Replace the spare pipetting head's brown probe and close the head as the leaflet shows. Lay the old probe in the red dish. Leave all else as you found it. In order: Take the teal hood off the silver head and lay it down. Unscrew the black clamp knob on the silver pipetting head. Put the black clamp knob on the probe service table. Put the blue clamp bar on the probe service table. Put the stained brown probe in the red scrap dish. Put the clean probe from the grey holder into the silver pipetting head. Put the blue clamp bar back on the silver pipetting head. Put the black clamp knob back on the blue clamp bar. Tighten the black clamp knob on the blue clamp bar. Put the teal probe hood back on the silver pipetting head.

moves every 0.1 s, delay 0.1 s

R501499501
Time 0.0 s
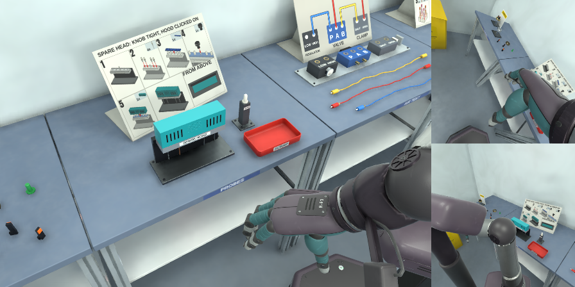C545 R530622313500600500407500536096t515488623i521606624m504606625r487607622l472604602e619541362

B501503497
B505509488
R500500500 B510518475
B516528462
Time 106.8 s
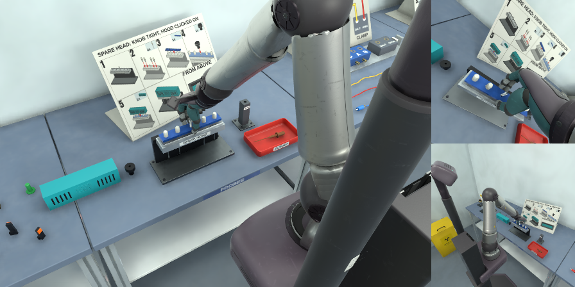C545 R484663430498600497448501585025t514527624i524567625m506568625r490543556l478542551e533545360

hold
hold
Rt501510498i500495499m500495499
Rt500503500i500498500m500498500
Rt500499500i500501500m500501500
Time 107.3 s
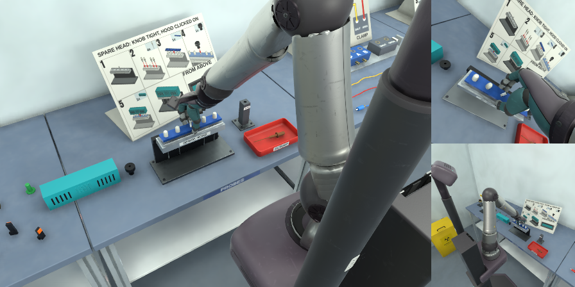C545 R484663430498600497448501585026t514527624i524568625m506568625r490543556l478542551e533545360

Rt500497500i500503500m500503500
Rt500496500i500505500m500505500
Rt500493500i500507500m500507500r500498504l500498504
Ri500505500m500505500r500499504l500499503
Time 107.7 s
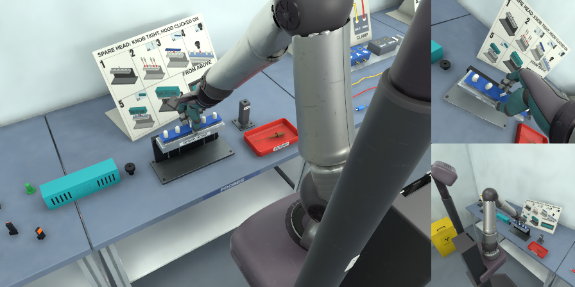C545 R484663430498600497448501585033t514523624i524572625m506572625r490543556l478542551e533545360

R501500499r500498507l501498506
Rt501499500r500500504l500499503
Rr500500503l500500502
Rr500500502l500500502
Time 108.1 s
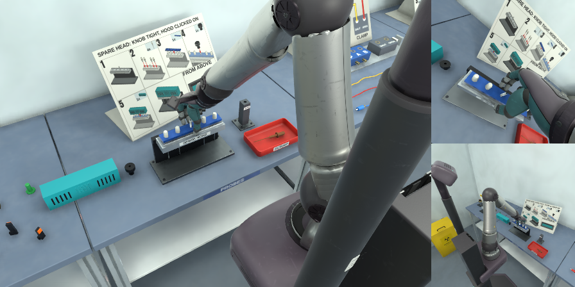C545 R484663430498600497448501585042t515518624i524575625m506575625r490541563l478539556e533545360

R502496500r500500502
R502491500
R501481500501500500500r500500502l501500502
R500472499r500499501
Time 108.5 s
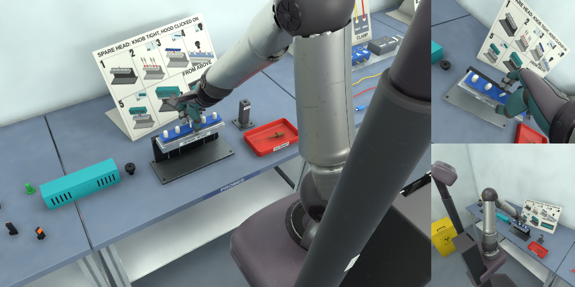C545 R485661430498600498448501585042t515518624i524575625m506575625r490541565l478539558e534544358

R495465497502501499500r500499501
R487466494
R472475489502501499500
R457485485501501499500e472508474
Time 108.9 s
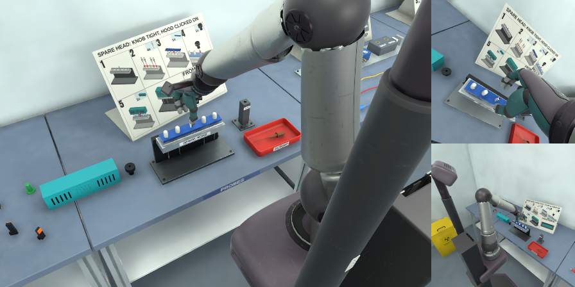C545 R480650429499600499449500586042t515518624i524575625m506575625r490540566l479539560e534543348

R445495481e460513476
R438499479e456517477
R436502478e456520479
R437504478e457522480
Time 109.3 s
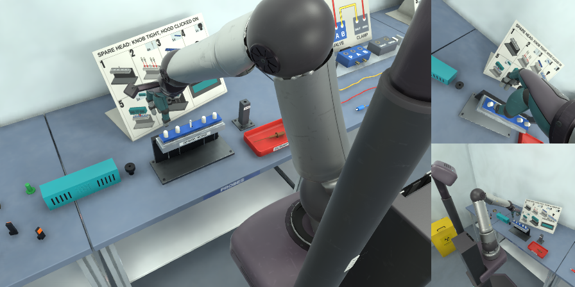C545 R460649422500600500449500586042t515518624i524575625m506575625r490540566l479539560e520548340

R442510480e459524483
R450518483
R465533488
R480546492
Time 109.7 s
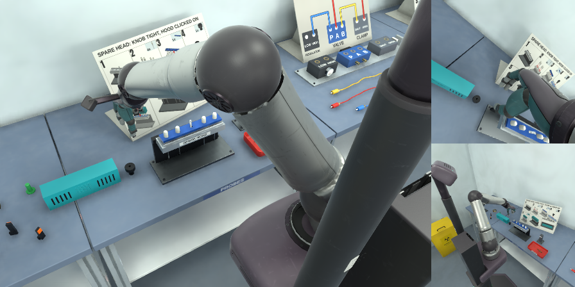C545 R441655416500600500449500586042t515518624i524575625m506575625r490540566l479539560e506557335

R492556497
R498558498
R501549500
R502535499
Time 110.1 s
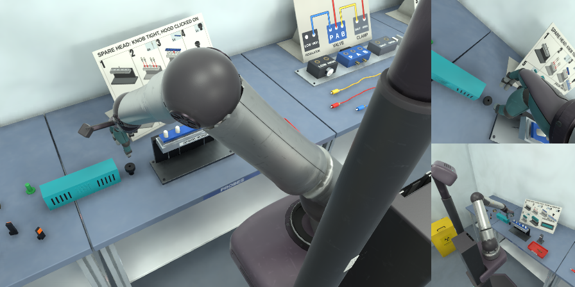C545 R439674415500600500449500586042t515518624i524575625m506575625r490540566l479539560e496565339

R502518499
R502507499
hold
R501500500
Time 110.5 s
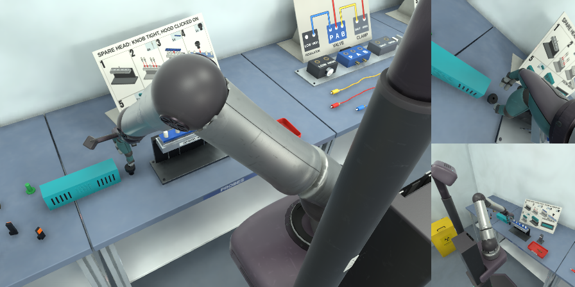C545 R439679415500600500449500586042t515518624i524575625m506575625r490540566l479539560e494567340

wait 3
R501502499
R501507499
R501514499
R501519499
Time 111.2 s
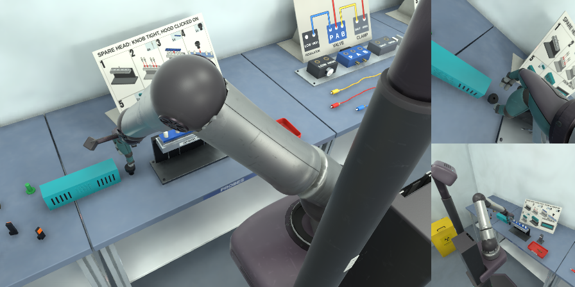C545 R439681415500600500449500586042t515518624i524575625m506575625r490540566l479539560e493568341

R501521499
R502521500
R502516499
R502511500
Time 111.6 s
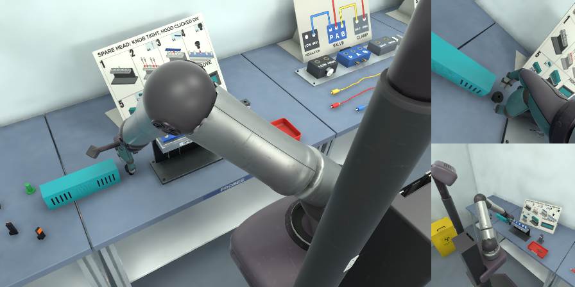C545 R439688415500600500449500586042t515518624i524575625m506575625r490540566l479539560e489572343

hold
hold
hold
hold
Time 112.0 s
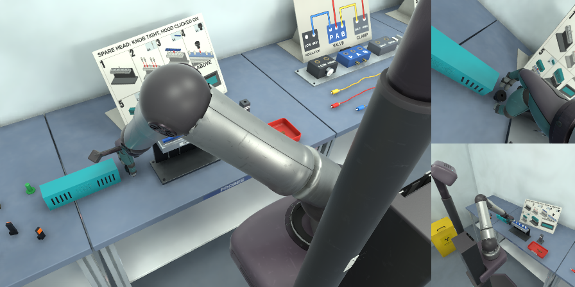C545 R439690415500600500449500586042t515518624i524575625m506575625r490540566l479539560e489572344

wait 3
Rt500505500i500495500m500495500
hold
Rt500505500i500495500m500495500
Rt500504500i500495500m500495500
Rt500504500i500495500m500495500
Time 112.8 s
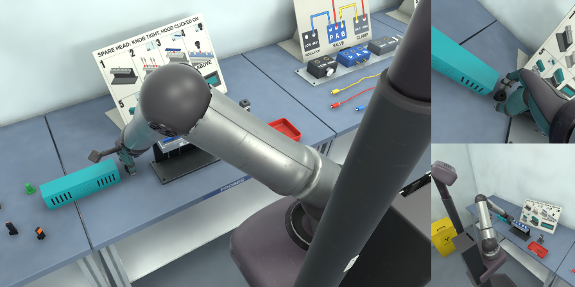C545 R439690415500600500449500586030t515524624i524569625m506569625r490540566l479539560e489572344

Rt500504500i500495500m500495500
Rt500504500i500495500m500495500
Rt499500500i500495500m501500500
Ri500497500
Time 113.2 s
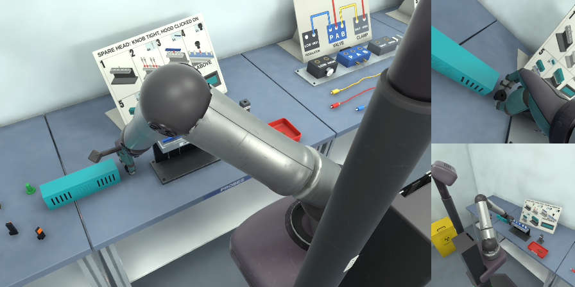C545 R439690415500600500449500586024t515526625i524564626m506565626r490540566l479539560e489572344

Rt500506499m500497499l500500499
Rt502512497i499497499m499494498r500500497l500500497
Rt502510498i499498499m499496499
Rt501510498i499497499m500496499r500500497
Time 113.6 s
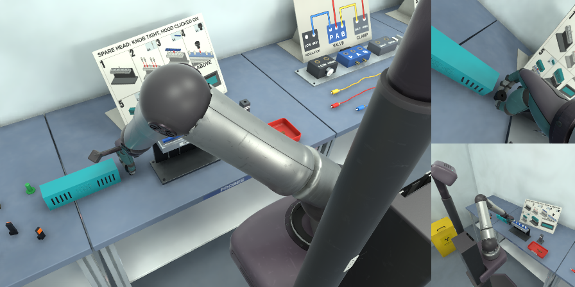C545 R439690415500600500449500586022t516527624i524564626m506565625r490540564l479539557e489572344

Rr500500497l501501498
Ri499495498m500495498l501501498
R501496500r500500497l501501498
R501488500r500500497l500500498
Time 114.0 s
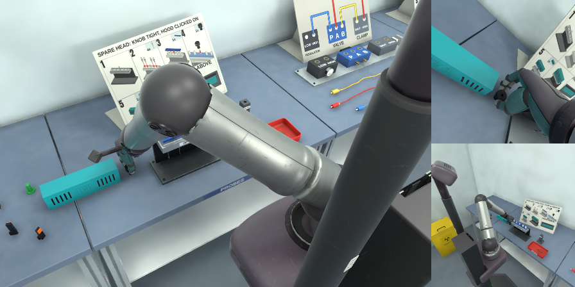C545 R439690415500600500449500586022t515527625i524563625m506565625r490540561l479540555e489572344

R501476499
R502461499t500510497r500501497l500500498
R502448500
R502439500500499500500
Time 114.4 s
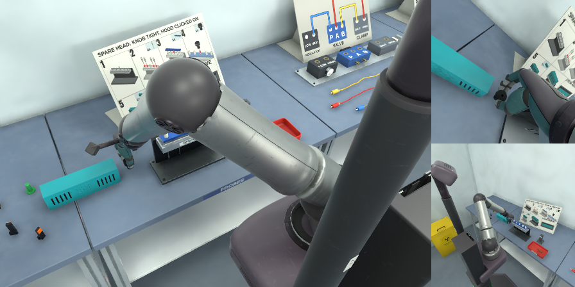C545 R439679415500600500449500586022t515527624i523563625m506565625r490541558l479540553e494567340

R503435500500498500500r499501499l500501499
R507435501500494500500t501511497m500494498
R511436503500490500500t501512497r500501499l500501499
R516446505500482500500t501513497i499495499r500501499
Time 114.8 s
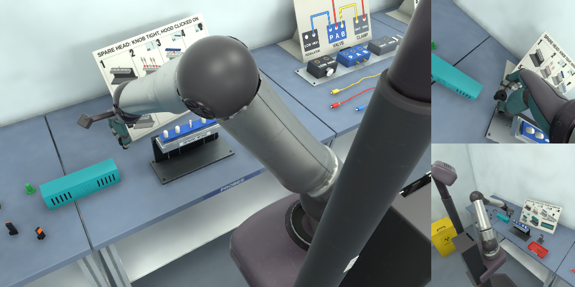C545 R440657415500600500444500583021t515528624i524563625m506565625r490542557l478542552e507556338

R519459506500474500500e553469536
R520471506500468500500r500501499e551475543
R519481506500466500500e545483543
R517489505500465500500
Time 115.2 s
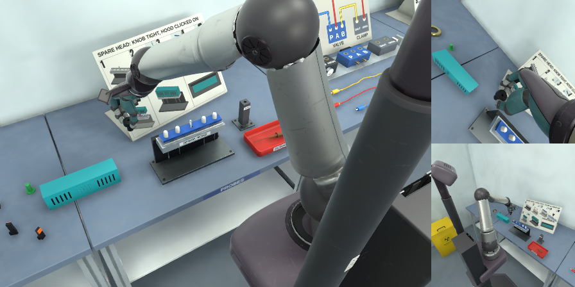C545 R447645417500600500420500560021t515528624i523564625m506565625r490543556l478542551e525546352

R516495505500465500500
R516497505500464501500
R519498506500456501500
R523499507500447501500
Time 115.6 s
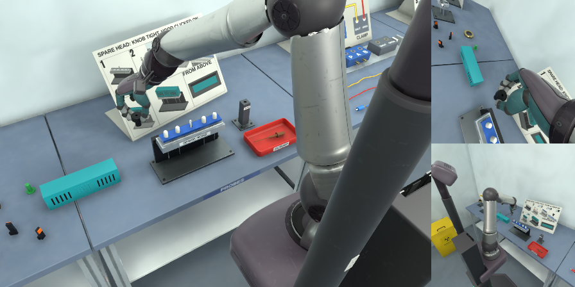C545 R452644419501600500402501520021t515528624i523564625m506565625r490543556l478542551e533546364

R527499509499439501500
R529500509499433501500e492520547
R531500510499431500500
R532500509499430500500
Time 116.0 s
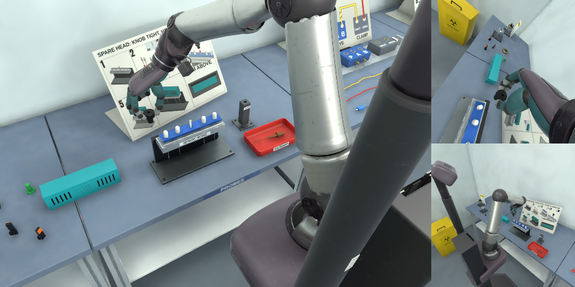C545 R461644422500600501415501447021t515528624i523564625m506565625r490543556l478542551e532551379

R532501510499430499500
R532501510499429499500
R532501510499429498500t500512497i499494498m500493497
R532501510499430498500e479522518
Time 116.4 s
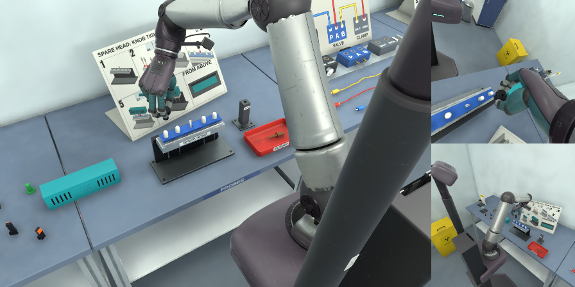C545 R471644426499600501483501402021t515528624i523564625m506565625r490543556l478542551e527560392

R531501510500430498500
R530502509500431498500
R525503507500440498500e504506511
R518504505500453498500e521511526
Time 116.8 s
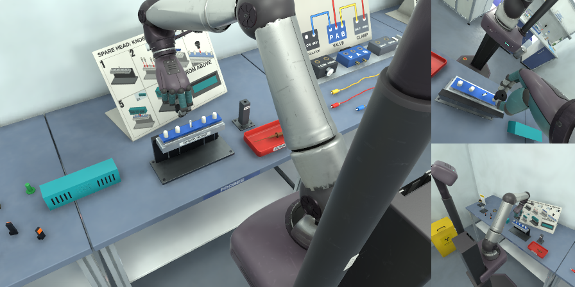C545 R481644429498600500559501419021t515528624i523563625m506565625r490543556l478542551e524563394

R513505504500463498500e533519539
R509506503501470499500e534525542
R505505502501476500500e528527537
R502504500501483500500e518523528
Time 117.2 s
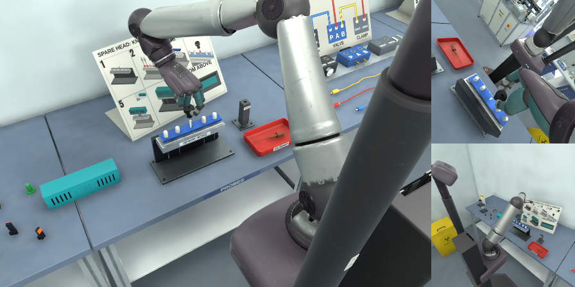C545 R484647430500600500585500448021t515528624i523563625m506565625r490543556l478542551e535570407

Re509515516
hold
R501500499500499500500
hold
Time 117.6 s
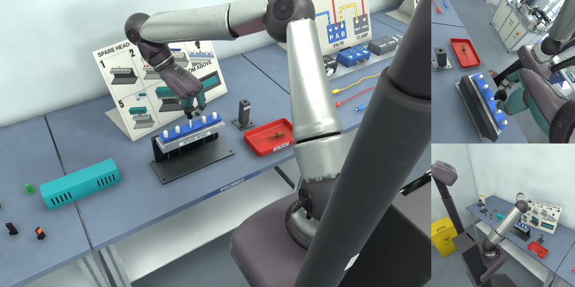C545 R484647430500600500589500455021t515528624i523563625m506565625r490543556l478542551e538573411

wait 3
R501500500
R501501500
R502502500
R502504500499500500500
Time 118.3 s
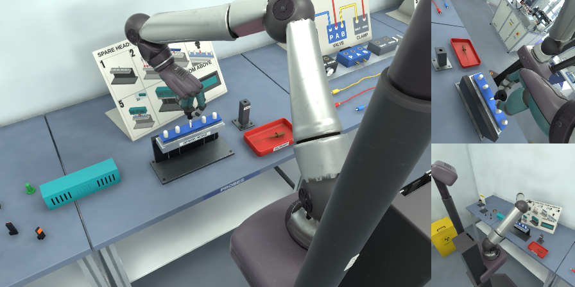C545 R484648430500600500589500455021t515528624i523563625m506565625r490543556l478542551e538574411

R502505500
R502506500
R502505500
R502504499
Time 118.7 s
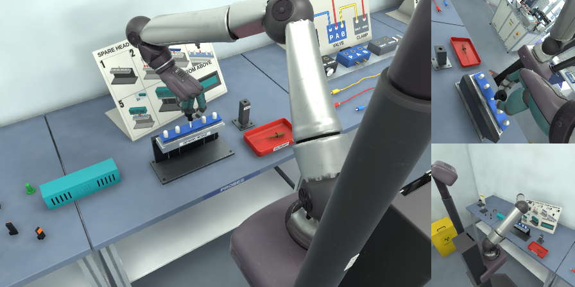C545 R485650431500600499589499455021t515528624i523563625m506565625r490543556l478542551e537575412

hold
hold
hold
R501501500
R501502499
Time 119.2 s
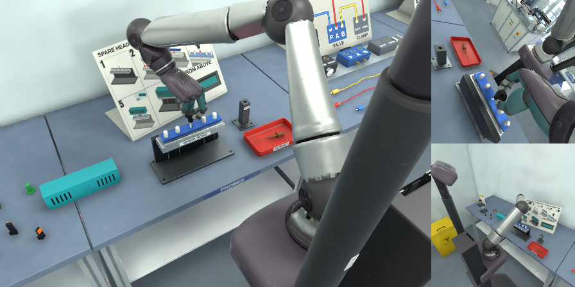C545 R485651430500600499589499455021t515528624i523563625m506565625r490543556l478542551e537575412

R500505499
R500507499
R500509499501500501500
R501510499
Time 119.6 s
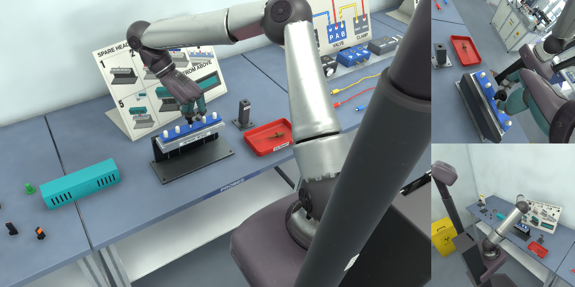C545 R484653430500600499589500455021t515528624i523563625m506565625r490543556l478542551e537576413

R501508499
R501505499
R500502499
hold
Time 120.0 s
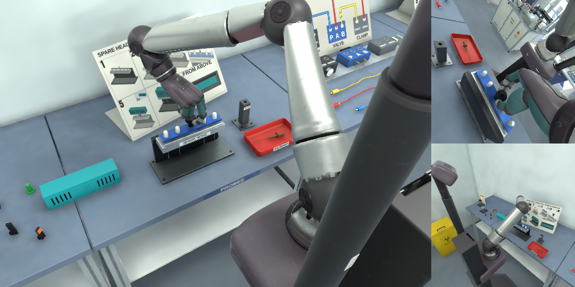C545 R485655430500600500589500455021t515528624i523563625m506565625r490543556l478542551e537576413

R500501499
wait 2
R500501499500508500500t500515496m499492497
R500501499500519500500
R500501499500537500500i500494499
R500501499500552500500i500493498
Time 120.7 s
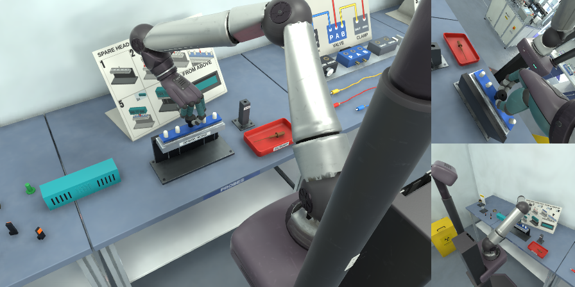C545 R485655430500600500579500439021t515528624i524564625m506565625r490543556l478542551e538577414

R500501499500564500500e527500506
R500501499500571501500
R500501499500574501500
R500501499499575501500
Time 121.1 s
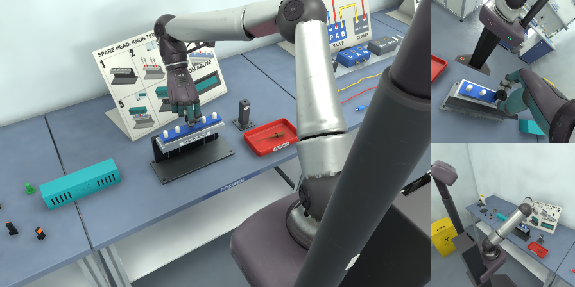C545 R485655430500600501512501401021t515528624i525563625m506565625r490543556l478542551e548574414

R499501499499575501500
R499500500499575501500
R499500500500576501500
R500500500500576501500
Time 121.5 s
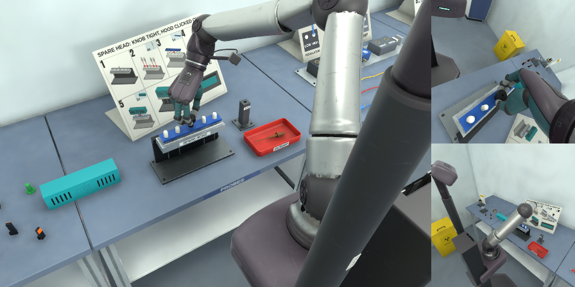C545 R484655430501600500431501428021t515528624i525563625m506565625r490543556l478542551e562563404

R500500500500575501500
R500501500500573501500
R501501501500568501500
R501501501501562500500
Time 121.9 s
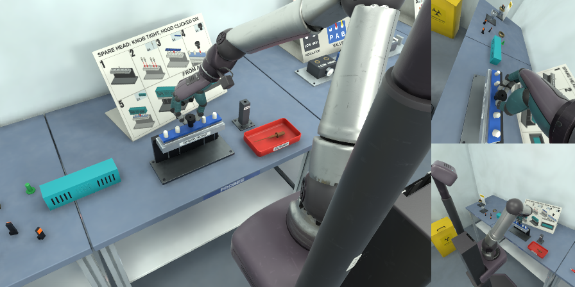C545 R484655430500600499400500506021t514528624i525562625m506564625r490543556l478542551e563550385

R501501501501553500500
R501500500501540500500
R501500500501529501500
R501501500501522500500
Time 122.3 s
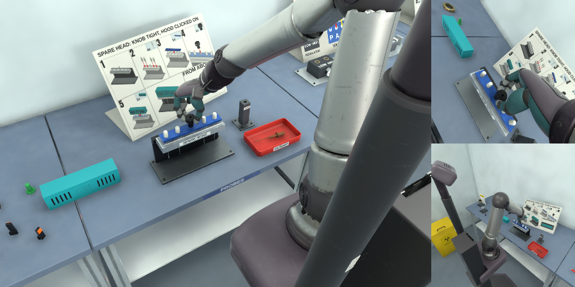C545 R484655430500600499417500556021t514528624i525562625m506565625r490543556l478542551e554544370

R501501500501519500500e480497481
R501501500501518500500t502516496i498495499
R502501500500518500500
R502501500500519499500e474499478
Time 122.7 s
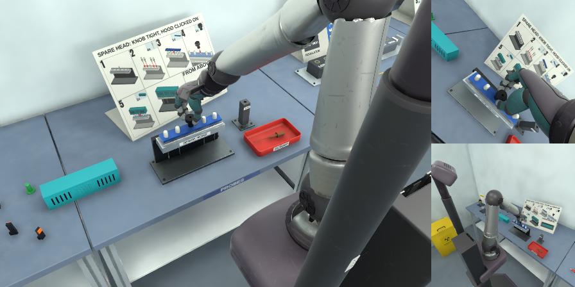C545 R484655430499600500433499574021t514528624i524563625m506565625r490543556l478542551e547543363

R501501500500519499500i499494498
R501501500500519499500i499493498
R502501500500520499500e472503478
R502501500500520499500
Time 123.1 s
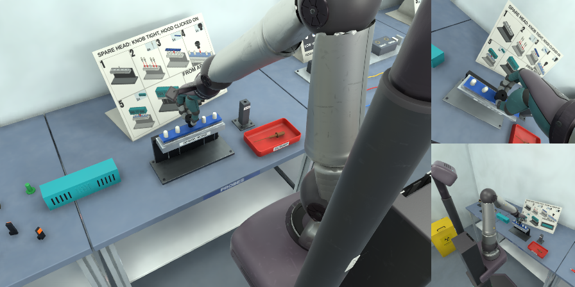C545 R484655430499600499452500588021t514528624i524563625m506565625r490543556l478542551e538543355

R502501501501520499500e475505481
R502501500501520499500
R502501500500520498500
R502501500500529498500
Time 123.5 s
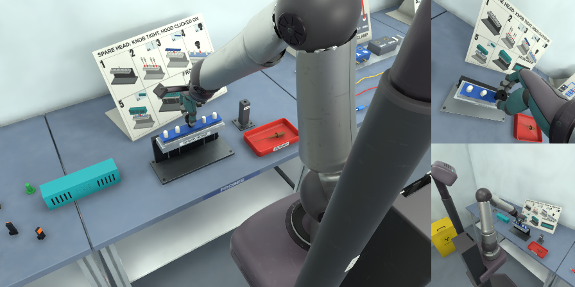C545 R484655430498600500474500597021t514528624i524563625m506565625r490543556l478542551e531544349

R502501501500545498500e454517476
R502500501500561498500
R502500500500570498500
R502500500500574498500
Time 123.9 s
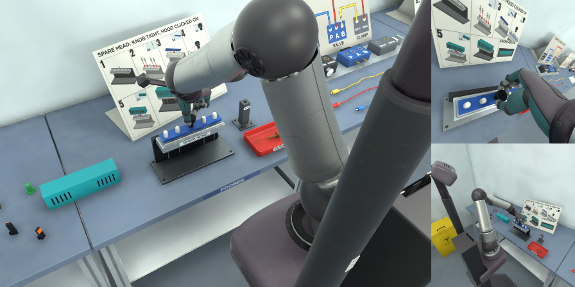C545 R484655430498600499536501593021t514528624i524563625m506565625r490543556l478542551e514551342

R502501499500574498500
R501501499500574499500
R501501499499574499500
R501501499499574499500
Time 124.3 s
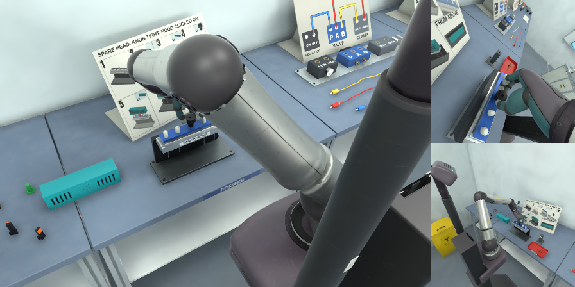C545 R484655431498600501595501531021t514528624i524563625m506565625r490543556l478542551e495565347

R501501498498574499500
R500500498498573500500
R500500498498570500500
R500500499498562500500
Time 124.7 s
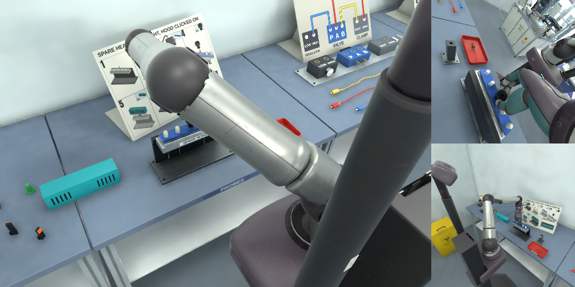C545 R485655430499600502585502447021t514528624i524563625m506565625r490543556l478542551e488577363

R500500499498548500500t503515496m501492498
R500500499498531500500
R500500499498516501500
hold
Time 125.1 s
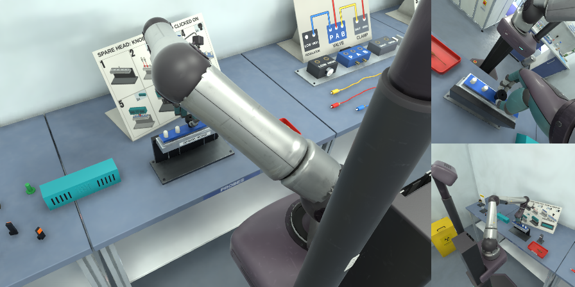C545 R484655430500600501553500415021t515529624i524563625m507566625r490543556l478542551e488579371

hold
R500501499500500500500
hold
hold
R500500499500497500500t501512497i498493498m499493498
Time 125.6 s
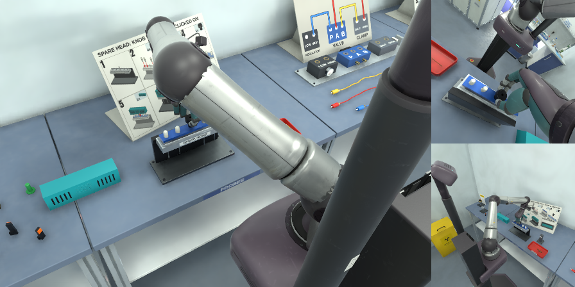C545 R484655430500600500552501414021t515529624i524564625m507566625r490543556l478542551e489579371

R500500499500492500500t501504499i499497499m500497499
R500500499501480501500t500499500i500501500m500501500
R501499498502465502500t500497500i500503500m501503500
R502499498503449504500t499495500i500504500m500505500
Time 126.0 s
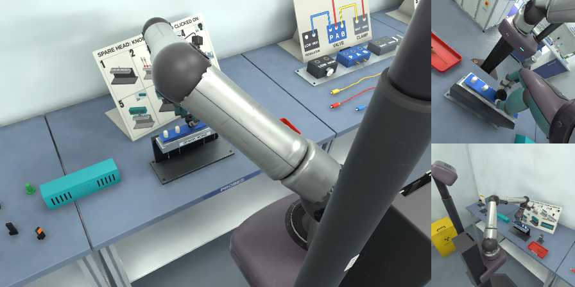C545 R484655430498600502567502426025t516527624i524566626m507567626r490543556l478542551e488578368

R502498498503437505500t499492500i500508500m500508500r500499502l500500502
R502497499502431505500i500508500m499505500r500498506l500499503
R502497500502428505500t499497500i500504500r500499504l501497504
R502497501501427505500r500499507l501498505
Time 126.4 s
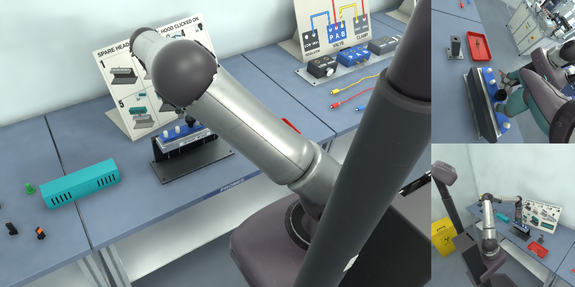C545 R484655430490599500599510492039t515520624i524574626m506574626r490541560l478540554e493568354

R502498501500426505500l500500503
R501498500499426503500r500499505l500500503
R500498500499427502500
R500499500499427500500
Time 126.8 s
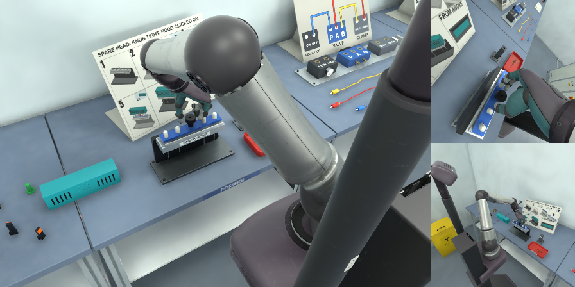C545 R484655431488599489570516569039t515520624i524574626m506574626r490540566l479539558e509554347

R499499499500427500500l500500501
R499499499501431499500
R500498499502436500500
R500498499502441500500
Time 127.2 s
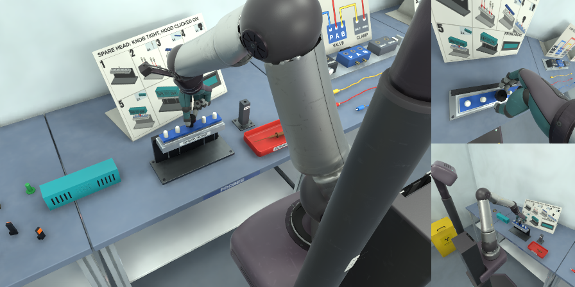C545 R484655430500599483498517599039t515520624i524574626m506574626r490540566l478539559e526546352

R500498499501446500500
R501498500501450500500
R501498500501452500500
R501498500501452501500
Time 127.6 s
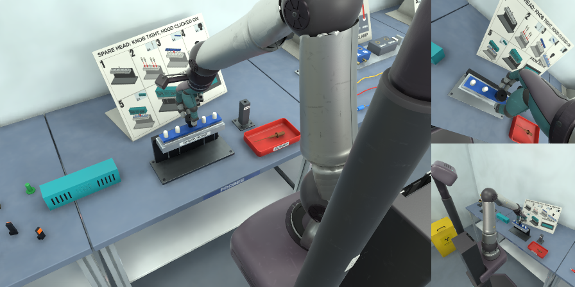C545 R484655430510599487442517580039t515520624i524574626m506574626r490540566l478539559e538544361

R500498499501452501500
R500498499500450501500
R500499498500443501500
R500499498500436501500e511512539
